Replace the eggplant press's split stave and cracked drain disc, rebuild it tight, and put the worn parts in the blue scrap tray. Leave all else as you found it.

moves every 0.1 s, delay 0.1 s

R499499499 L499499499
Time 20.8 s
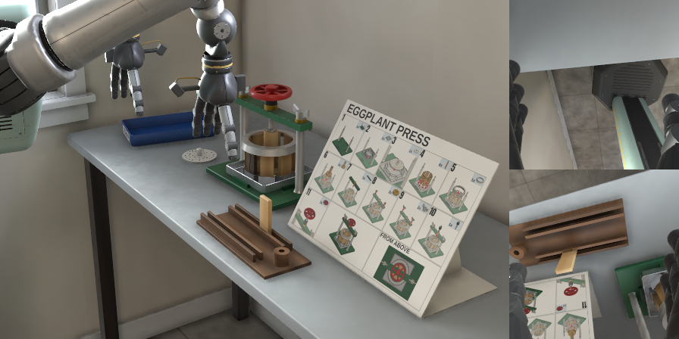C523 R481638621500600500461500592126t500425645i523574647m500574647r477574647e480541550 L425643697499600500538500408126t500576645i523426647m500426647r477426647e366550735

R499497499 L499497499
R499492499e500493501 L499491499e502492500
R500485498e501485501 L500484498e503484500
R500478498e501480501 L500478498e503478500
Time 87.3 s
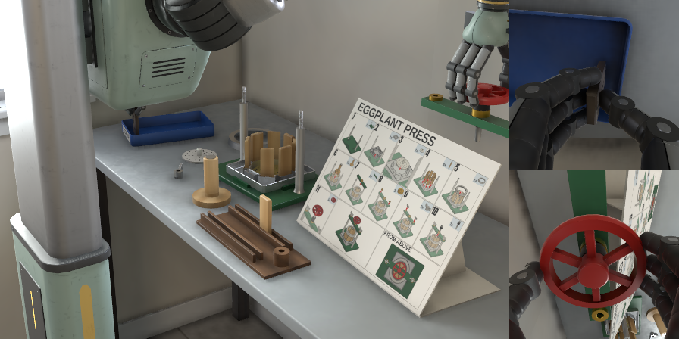C523 R603601584500600500416500446093t500443645i523548646m500554646r477550647e560511524 L416671763514599505407515467004t500512645i523497645m500490647r477494647e373556705

L508501502496500511500t500495498m500508497r500501499
L512502503495500515500t500499500m500503499e548504523
L514503504494500518500t500501500m500499500r500499500e559507522
L515504503495500515500t500501500i500499500e555510517
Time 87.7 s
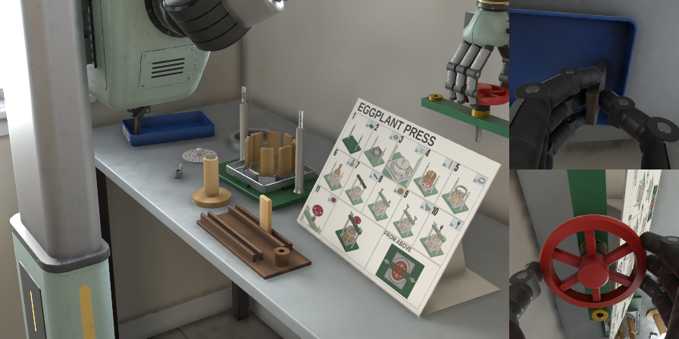C523 R602601584500600500416500446093t500443645i523548646m500554646r477550647e560511524 L420672764497600499406497467005t500513645i523497645m500490647r477494646e393557714

L514503504497500510500t500501500i500498500r500498501
L511504503498499508500t500501500m500500499r500498500
L511505502498500507500t500504500i500496500m500497499r500496500
L512507502498500507500t500508500i500490501m500493500r500490500
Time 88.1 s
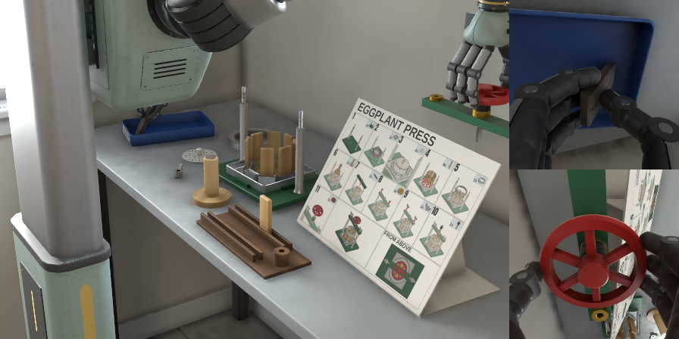C523 R603601584500600500416500445093t500443645i523548646m500554646r477550647e560511524 L425675766482598494408481467009t500514645i523496645m500488647r477492647e410561717

L512509502497500507500t500512500i500485502m500489500r500488500
L509511502498500506500t500512500i500484502m500489500r500487500
L506512501498500506500t500512500i500485501m500490500r500488500
L501512500498500505500t500511500i500486500m500490500r500488500
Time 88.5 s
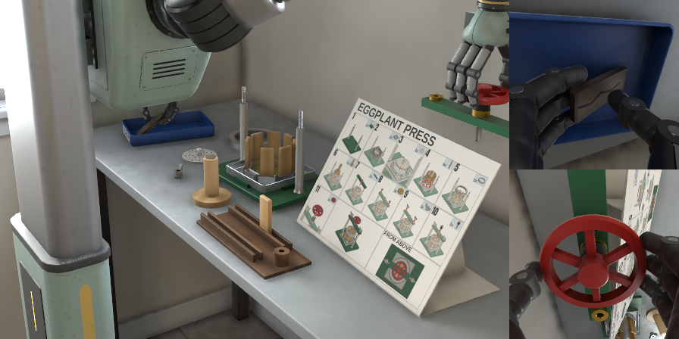C523 R603601584500600500416500446093t500443645i523548646m500554646r477550647e560511524 L430680768472596490410471468031t500526645i523480647m500477647r477479647e428570716

L501510499499500504500t500510500i500488500m500491500r500489500
L502504499t500506500
L507500500t500503500
L507498501t500501500
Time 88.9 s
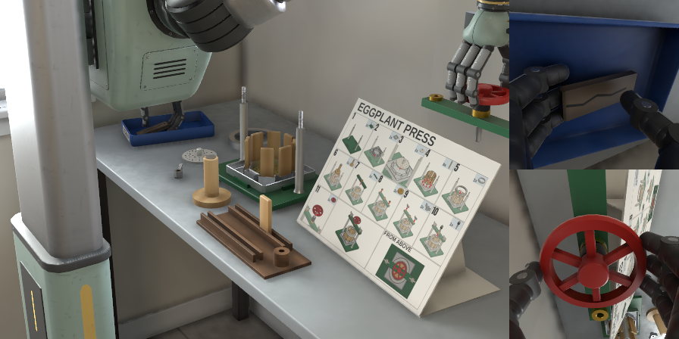C523 R603601584500600500416500445093t500443645i523548646m500554646r477550647e560511523 L431683768468594488412466469050t500535645i523468647m500468647r477467647e437578713

L507498500
L504497499
L500498498
hold
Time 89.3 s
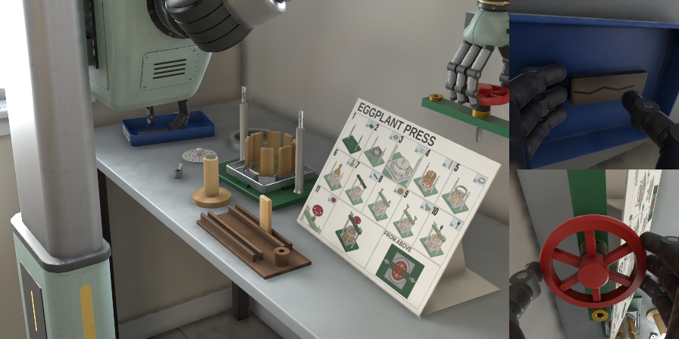C523 R603601584500600500416500446093t500443645i523548646m500554646r477550647e560511523 L434683770468594489411466469052t500536645i523466647m500466647r477466647e442581710

hold
hold
hold
hold
L498497496
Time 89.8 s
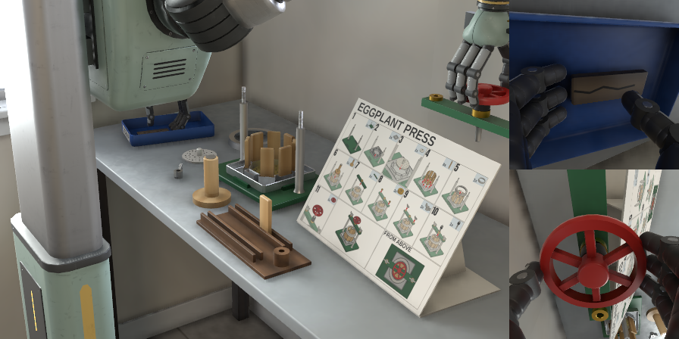C523 R603601584500600500416500446093t500443645i523548646m500554646r477550647e560511523 L434683770468594489411466469052t500536645i523466647m500466647r477466647e442581710

hold
hold
hold
hold
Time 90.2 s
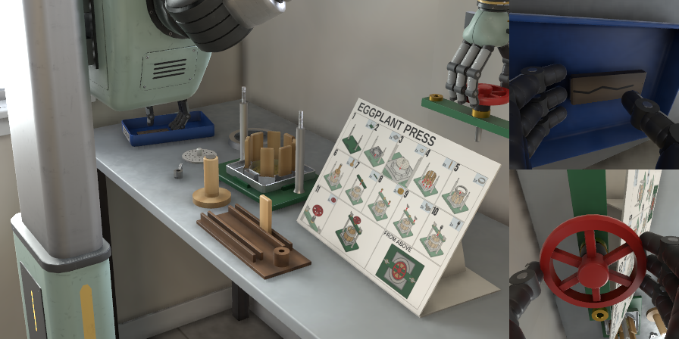C523 R603601584500600500416500446093t500443645i523548646m500554646r477550647e560511523 L434683769468594489411466468052t500536645i523466647m500466647r477466647e442580711

L498493497
L498486497t500498500i500502500m500502500r500502500
L498478497t500495500i500505500m500506500r500505500
L499474494t500491500i500508500m500509500r500509500
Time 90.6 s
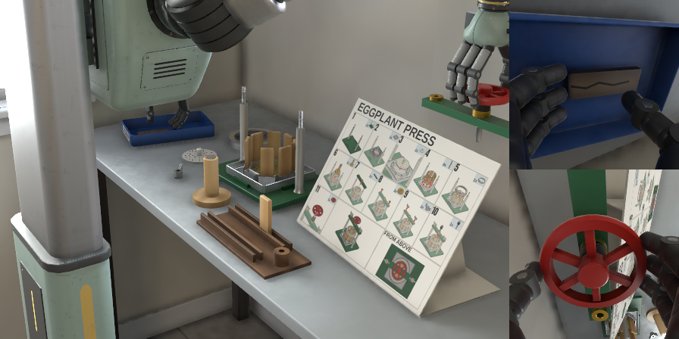C523 R603601584500600500416500446093t500443645i523548646m500554646r477550647e560511524 L434679769468594489411466468050t500535645i523467647m500467647r477467647e440577712

L503472484500499498500t500489500i500511500m500511500r500511500
L508472475501498497500t500488500i500511500m500507500r500512500
L514476467501498496500t500495500i500505500m500506500r500505500
L519482458501498496500t500495500i500505500m500505500r500504500
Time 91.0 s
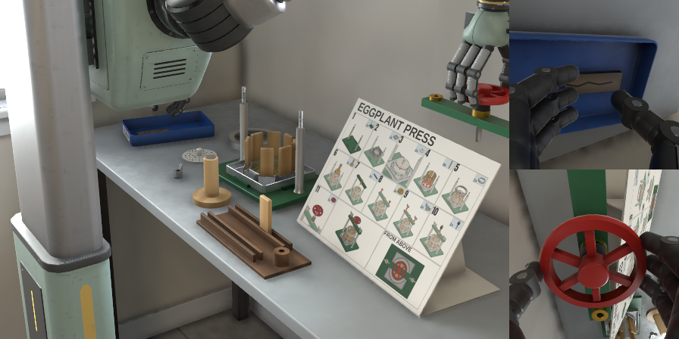C523 R602601584500600500416500446093t500443645i523548646m500554646r477550647e560511523 L438667760472595490411470466027t500523645i523479647m500478647r477480647e419560718

L522486452502498495500t500498499i500502499m500503499
L524488449502497494500t500494498i500503499m500503499r500504499
L523489448502497494500t500500501i500499500m500501500r500501500
L522490448502497494500t500498500i500501500m500502500r500502500
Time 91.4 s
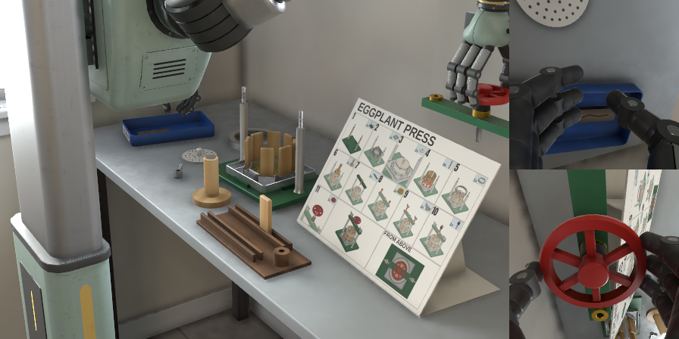C523 R603601584500600500416500446093t500443645i523548646m500554646r477550647e560511524 L449662740480598493410479461020t500520644i523482646m500482646r477482646e405557717

L522490449502496493500t500501501i500500501m500500501r500499500
L523490449502496493500t500498500i500501500m500501500r500501500e493495499
L523490449502496493500t500500501m500499500r500499500
L523489449502496493500
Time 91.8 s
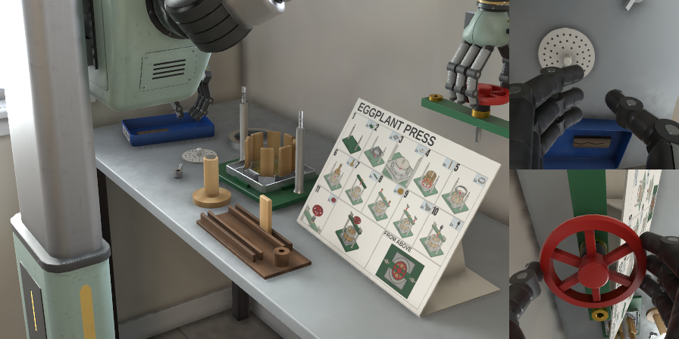C523 R602601584500600500416500446093t500443645i523548646m500554646r477550647e560511524 L459658718490599496411490455019t500519645i523482646m500483647r477482647e400555716

L522490450503496493500
L522491450503497493500
L523491449503497493500t500500499
L524490451503496493500e531500504
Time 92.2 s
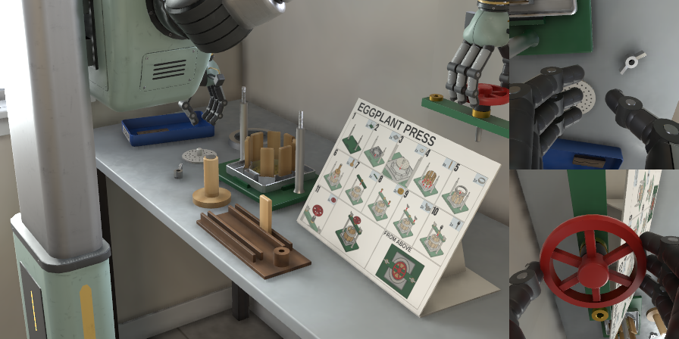C523 R603601584500600500416500446093t500443645i523548646m500554646r477550647e560511524 L469655699500600501413500451020t500520646i523482646m500482647r477482647e402556716

L527490454503496494500e541498505
L532489456503496494500e552497503
L536490466503497494500e556492499
L540492480503497495500e552490498
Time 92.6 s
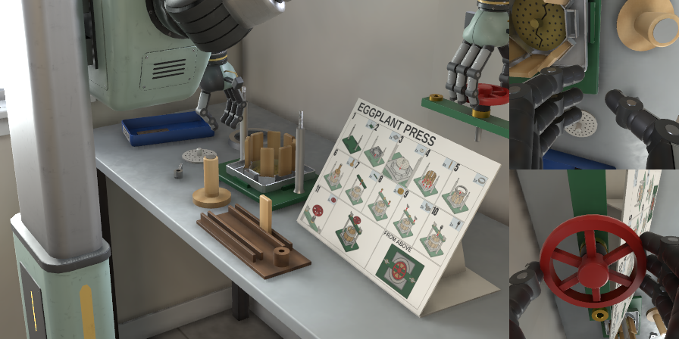C523 R603601584500600500416500446093t500443645i523548646m500554646r477550647e560511524 L484650678510599506416512446020t500520645i523482646m500482647r477482647e425554718

L542495499503497496500e540495496
L543497515503497495500e526497497
L538505522503498495500
L530513520502498496500
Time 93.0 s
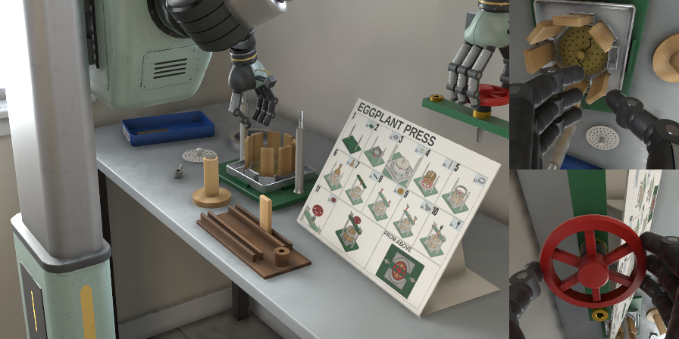C523 R603601584500600500416500445093t500443645i523548646m500554646r477550647e560511524 L503650682515598512420519444020t500520645i523482646m500482647r477482647e438553716

L519517513501499497500
L507516505501499498500
L500510501e501512499
hold
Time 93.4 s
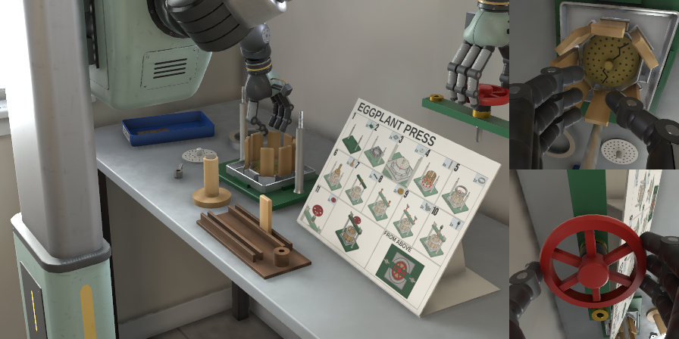C523 R603601584500600500416500446093t500443645i523548646m500554646r477550647e560511523 L509657686517598513421522443020t500520645i523482646m500482647r477482647e441557716

hold
hold
hold
hold
hold
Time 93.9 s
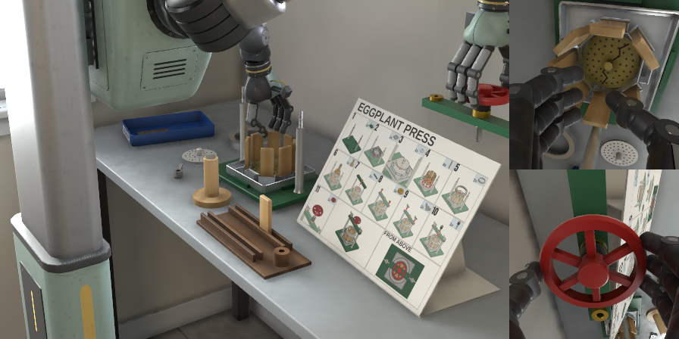C523 R603601584500600500416500446093t500443645i523548646m500554646r477550647e560511524 L509657686518598513421522443020t500520645i523482646m500482647r477482647e440558716

L498500501
hold
L498500501
hold
hold
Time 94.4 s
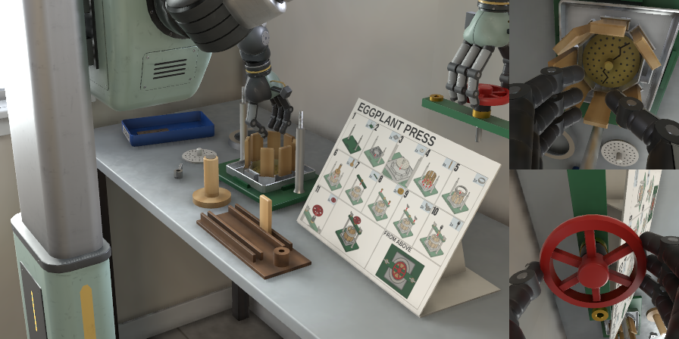C523 R603601584500600500416500446093t500443645i523548646m500554646r477550647e560511524 L509657686518598513421522443020t500520645i523482646m500482647r477482647e440558716

L497508496
L496517494
L497523495
L498525499
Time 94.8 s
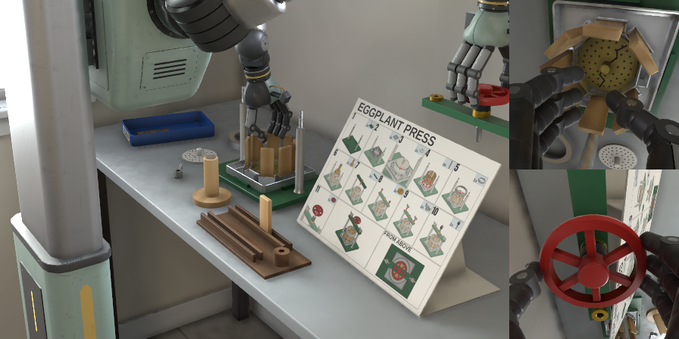C523 R603601584500600500416500446093t500443645i523548646m500554646r477550647e560511524 L508662685517598513421522443020t500520645i523482646m500482647r477482647e441562715

L498527500
L499526500
L499523499e505511497
L498521500t500499500i500501500m500502500r500502500e505509497
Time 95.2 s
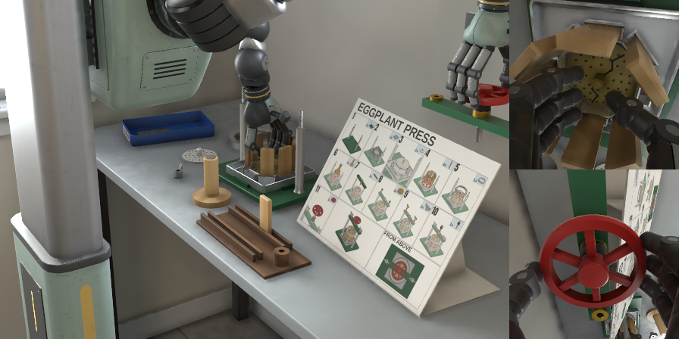C523 R603601584500600500416500446093t500443645i523548646m500554646r477550647e560511524 L508673685517598513421522443020t500520645i523482646m500482647r477482647e442567714

L498516500t500496500i500504500m500505500r500505500
L498510499
L499503500t500496500i500504500m500499500r500505500
Lt500496501i500504501m500499500r500505500
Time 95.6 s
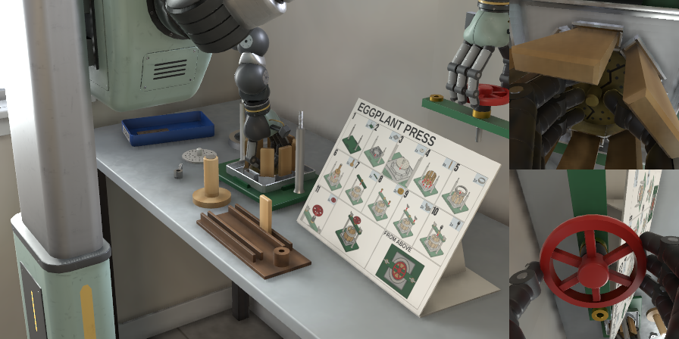C523 R603601584500600500416500446093t500443645i523548646m500554646r477550647e560511524 L508680685517598513421522443014t500516644i523485646m500484647r477486647e443570713

Lt500496501i500504501r500505500
Lt500496501i500505500r500505500
L499500500t500495500i500506500r500505500
Lt500501500i500506500r500505500
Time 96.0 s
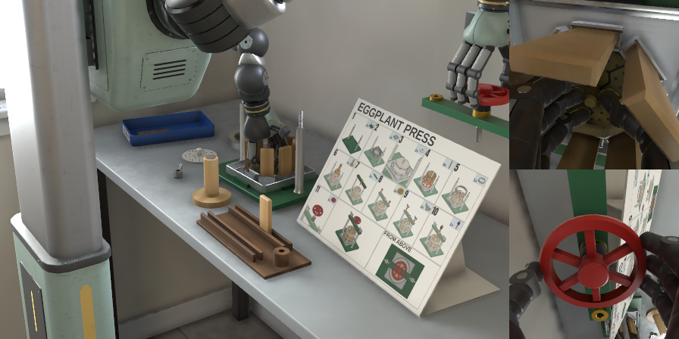C523 R603601584500600500416500446093t500443645i523548646m500554646r477550647e560511524 L508680685517598513421522443012t500513645i523489647m500483647r477491647e443570713

Lt500498499i500501499m500503499r500501499
Lt500492497i500503498m500507498r500503498
Lt500486494i500505497m500510497r500505497
Lt500485493i500506497m500510496r500506497
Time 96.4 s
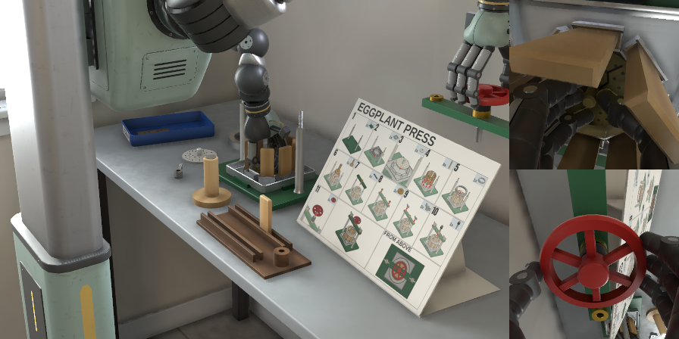C523 R603601584500600500416500446093t500443645i523548646m500554646r477550647e560511524 L508680685517598513421522443010t500511645i523494646m500483647r477495646e443570713

Lm500512496
Lt500491496i500501500r500502500
Lt500496498i500498501m500511497r500498501
Lt500498499i500497502m500510497r500497502
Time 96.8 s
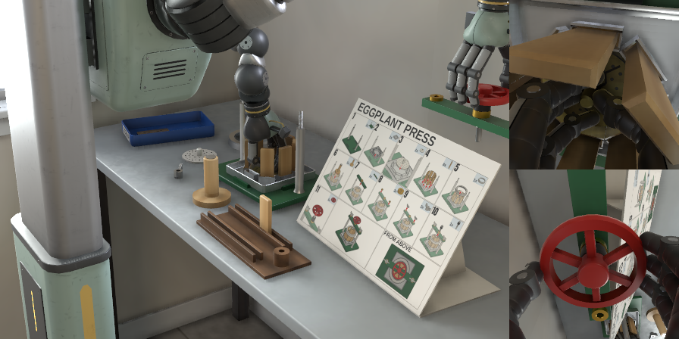C523 R603601584500600500416500446093t500443645i523548646m500554646r477550647e560511524 L508680685518598513421522443008t500507644i523499644m500482647r477500643e443570713

L499498500t500497499
L498492500m500509498r500498501
L498485499t500495498
L498479499
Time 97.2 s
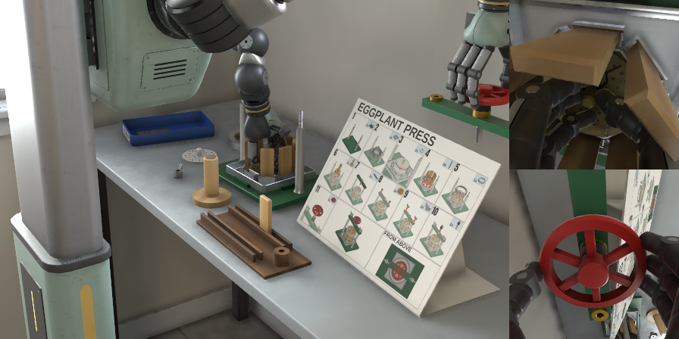C523 R603601584500600500416500446093t500443645i523548646m500554646r477550647e560511524 L508678685518598513421522443009t500510645i523497645m500483647r477497645e442569714

L498474499
L498465500e498481504
L499458500e498478504
L499460500t500493498m500509497r500501500e498481503
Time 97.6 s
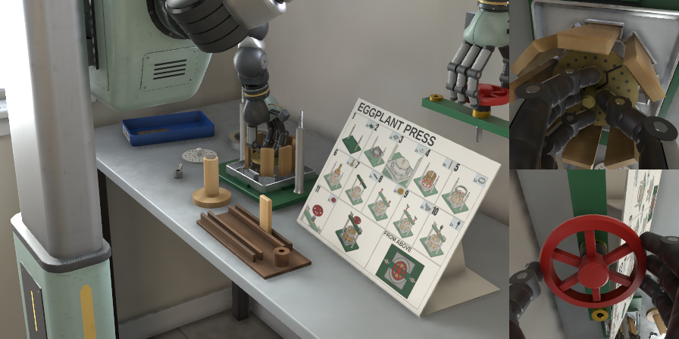C523 R603601584500600500416500446093t500443645i523548646m500554646r477550647e560511524 L508668685518597513421522443009t500510645i523497645m500483648r477497645e441564715

L498469500t500492496i500501499r500502499e499485502
L498482500t500490496i500502499m500511496r500503499e501489501
Lt500492496i500501499m500510496r500501499e502497500
Lt500495498i500499500m500509497r500499500
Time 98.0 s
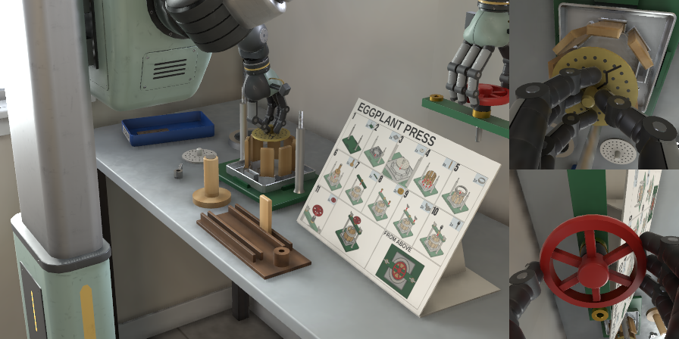C523 R603601584500600500416500446093t500443645i523548646m500554646r477550647e560511524 L508655685518598513421522443009t500509644i523498645m500483648r477499645e440557716

hold
hold
L504490504500498500500
L511481511500496500500
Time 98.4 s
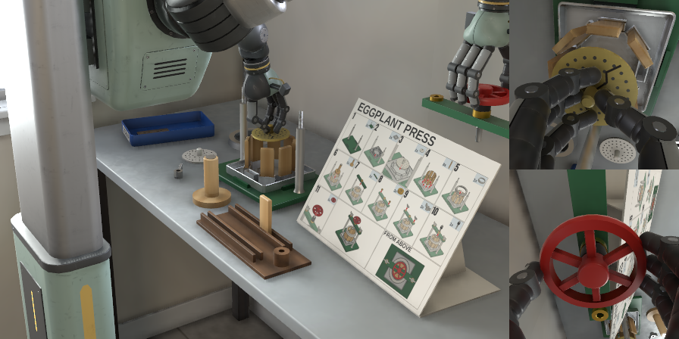C523 R603601584500600500416500446093t500443645i523548646m500554646r477550647e560511524 L508655685517598513421522442009t500509645i523497645m500482647r477497645e440557716

L523483521500494500500
L531490531500492500500
L528496538500490500500e517496495
L517499540500490499500
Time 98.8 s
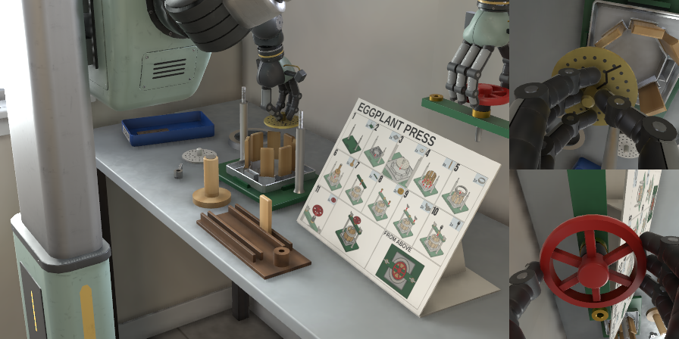C523 R603601584500600500416500446093t500443645i523548646m500554646r477550647e560511524 L519649696516598515428522434009t500509645i523496645m500482647r477497645e445554714

L499501543500490499500t500493497i500501500m500511496r500501500
L481503545500488499500t500494497m500510496
L468503544501487499500t500495498i500500501m500509497r500500501
L461503542501486499500e470500506
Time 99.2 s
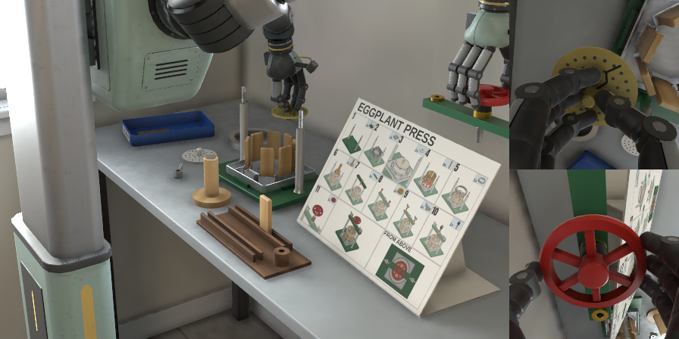C523 R603601584500600500416500445093t500443645i523548646m500554646r477550647e560511523 L519650713513598517438521424009t500509645i523497645m500483647r477498645e441554716

L459504538500486500500e469500505
L458504536500486500500e468501504
L456504536500486500500e468502502
L456503536501486500500e470500501
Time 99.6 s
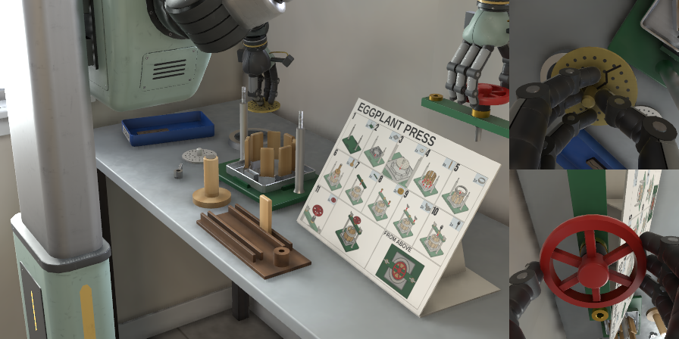C523 R603601584500600500416500446093t500443645i523548646m500554646r477550647e560511524 L500653732509598520458522412009t500509645i523496646m500483647r477497646e422555718

L456504536501486500500
L456504536500486500500
L456503536500486500500
L457504535500486500500
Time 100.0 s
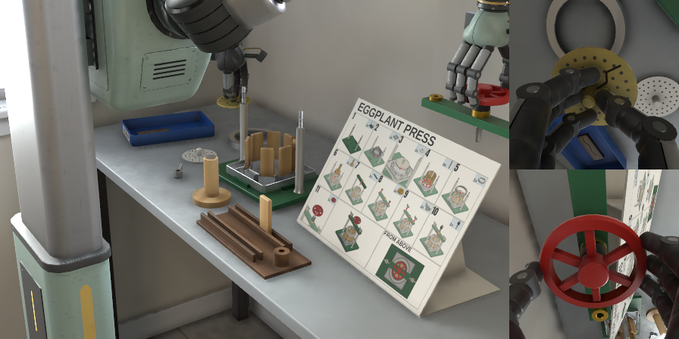C523 R603601584500600500416500446093t500443645i523548646m500554646r477550647e560511524 L481655749505597522477522405009t500509645i523496646m500483647r477497646e409555718

L458505535500487500500
L459507535500488500500
L459512534501488500500e494503499
L461518532501489500500e498503499
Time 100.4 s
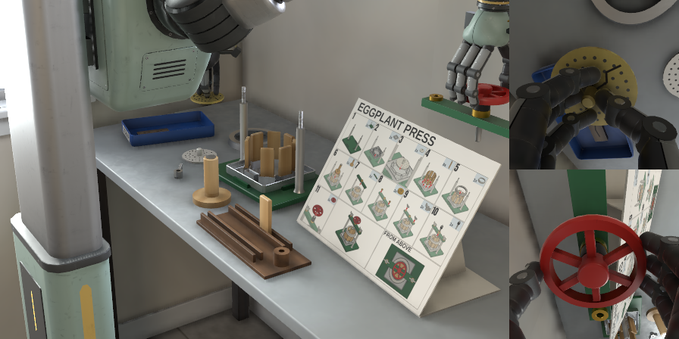C523 R603601584500600500416500446093t500443645i523548646m500554646r477550647e560511524 L463658764500598522496522402009t500509645i523496646m500483647r477497646e402557716

L468525526501491499500i500501499m500510497r500500499
L478530517500493500500t500493497r500501499
L489526508500495500500t500491496i500502499m500511496r500502499
L497516502t500490496i500502499m500512496r500502499
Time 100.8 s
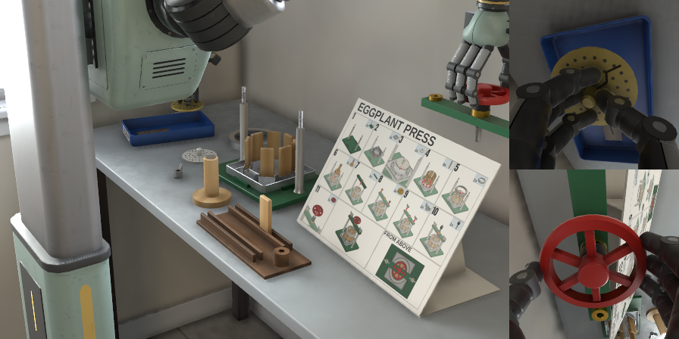C523 R602601584500600500416500446093t500443645i523548646m500554646r477550647e560511524 L451668774497598522508522403009t500509645i523497645m500483647r477498645e404560716

L499507499501499500500t500488495i500503499m500513496r500503499
Lt500494497i500499500m500511496r500499500
Lt500497499i500498501m500510497r500498501
L499498498m500511496
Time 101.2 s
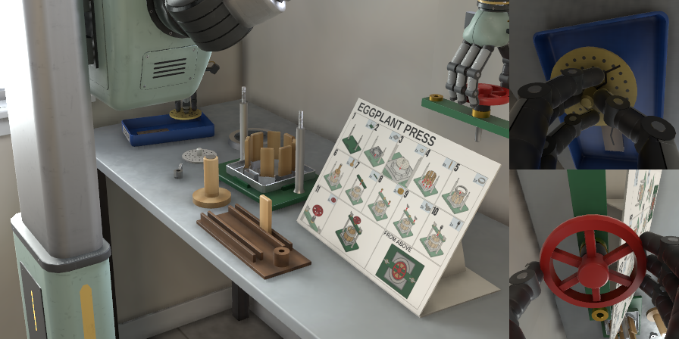C523 R603601584500600500416500446093t500443645i523548646m500554646r477550647e560511524 L450673775497597522510522403008t500508645i523499644m500482647r477499644e406562717

hold
Lt500494498
L500503498
L502512495
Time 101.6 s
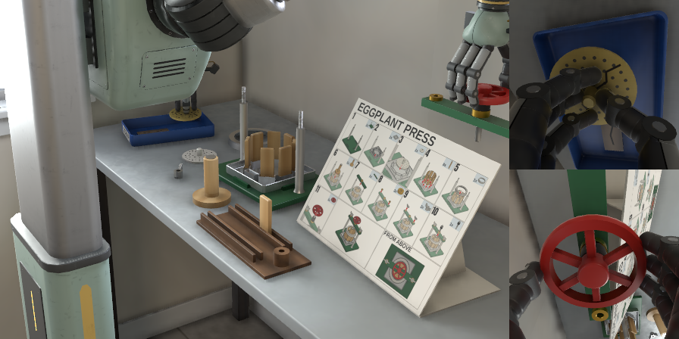C523 R603601584500600500416500446093t500443645i523548646m500554646r477550647e560511524 L450673775497597522510522403009t500510645i523497645m500483647r477498645e405562717

L503519495
L501522497
L499520498
L499513499
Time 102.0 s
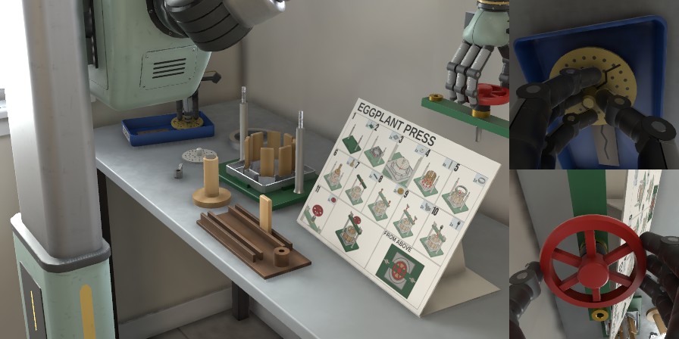C523 R603601584500600500416500446093t500443645i523548646m500554646r477550647e560511524 L452681774497597522510522403009t500510645i523497645m500483647r477498645e409565717

L499506499t500497499m500505499
L499502498500501499500t500499500m500501500
Lt500501500m500500499
L499500499500501500500t500502500i500499500m500500499r500499500
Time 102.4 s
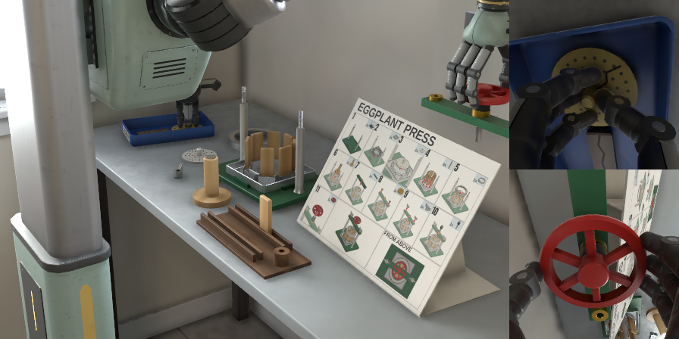C523 R603601584500600500416500446093t500443645i523548646m500554646r477550647e560511524 L452685774498597522510522403010t500509645i523497645m500481648r477498645e410568716

Lt500503500i500498500r500498500
Li500497500m500500499r500497500
Lt500507501i500495500m500497500r500495500
Lt500513501i500489501m500493500r500488501
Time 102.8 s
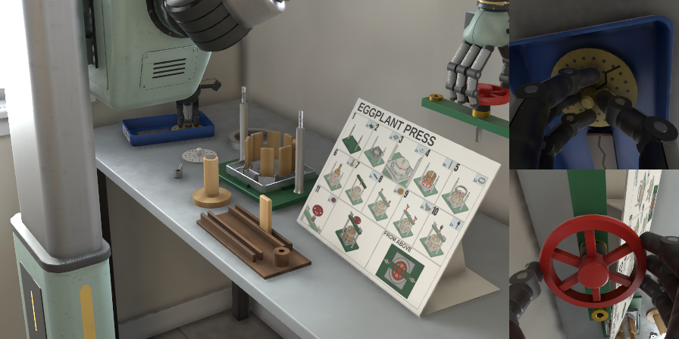C523 R603601584500600500416500446093t500443645i523548646m500554646r477550647e560511524 L452685774497597522509522403012t500510644i523495645m500480647r477496645e411568716

Lt500516501i500488501m500493500r500487501
Lt500515501i500490501m500496500r500490501
Lt500513501m500500499r500494501
Lt500511502m500502500
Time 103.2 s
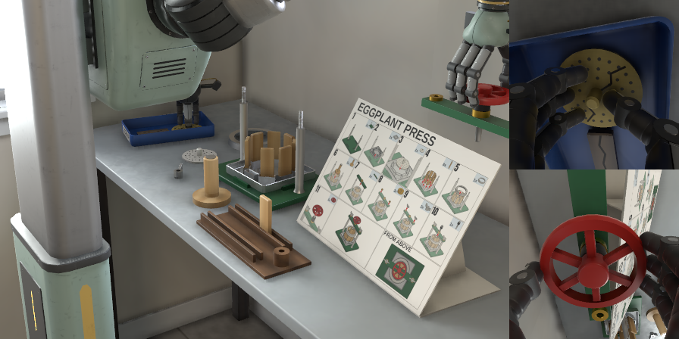C523 R603601584500600500416500446093t500443645i523548646m500554646r477550647e560511524 L452685774498597522509522403027t500518644i523484646m500474647r477484646e411568716

Lm500503500
Lt500508502m500503500
Lt500507502m500503500
Lm500503500
L498497498t500506502m500503500
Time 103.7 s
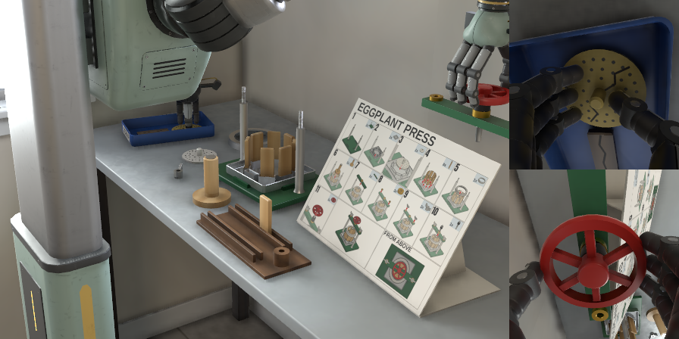C523 R603601584500600500416500446093t500443645i523548646m500554646r477550647e560511524 L452684774498598522509522403027t500523644i523482646m500478647r477481647e411567716

L498491498t500507502i500497500m500501500r500498500
L498481499t500505502
L499472498t500498500i500498500r500498500e493484501
L500470490500503500500t500495499
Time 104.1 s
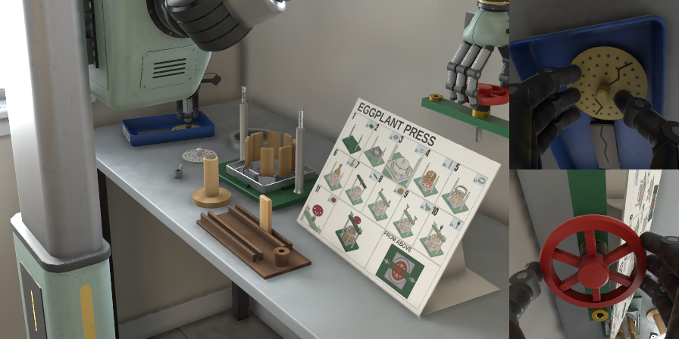C523 R603601585500600500416500445093t500443645i523548646m500554646r477550647e560511524 L451678774498597522509522403031t500528646i523479646m500480647r477480647e407563717

L503472479500507500500
L507479465500510500500t500496499
L510486453500513500500
L511492447500516500500
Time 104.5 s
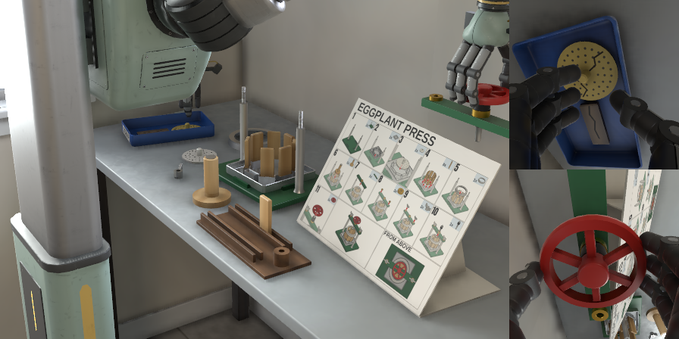C523 R602601584500600500416500446093t500443645i523548646m500554646r477550647e560511524 L454669763500597522498522403027t500524645i523479646m500479647r477479647e399559716

L512496444500517500500
L512500445500516500500
L512502445500516500500
L510508452500514500500
